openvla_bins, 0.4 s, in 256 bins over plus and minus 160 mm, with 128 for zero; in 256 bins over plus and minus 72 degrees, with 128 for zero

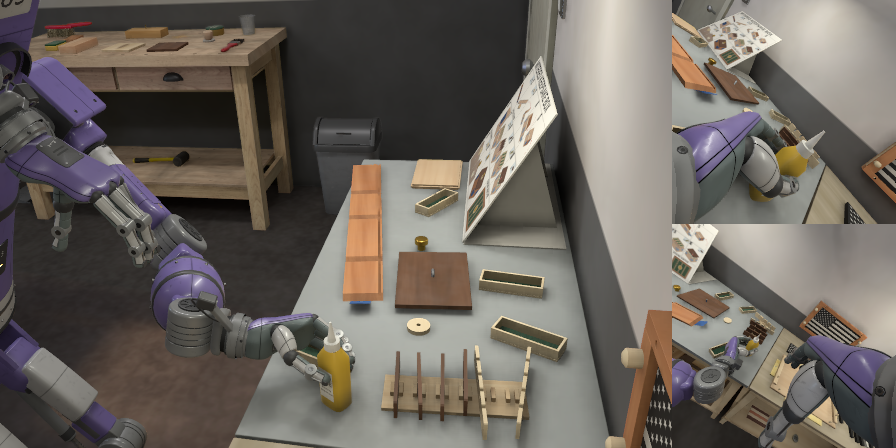R -270 24 746, 6 89 46, 97 4 -22, 96, tips 15 -12 123, 21 106 124, 4 106 125, -13 107 122. L 0 197 888, 70 50 -50, -70 37 -61, 31, tips 15 -20 125, 21 -66 126, 4 -66 125, -12 -66 122. Base. Camera 1507, -6 -89 -46

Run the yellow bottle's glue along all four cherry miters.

128 128 128 128 128 128 255 128 128 128 128 128 128 128 128 128 128 128 128 128 128 128 128 128 128 36 129 115 125 128 136 126 128 127 128 128 128 127 128 128 128
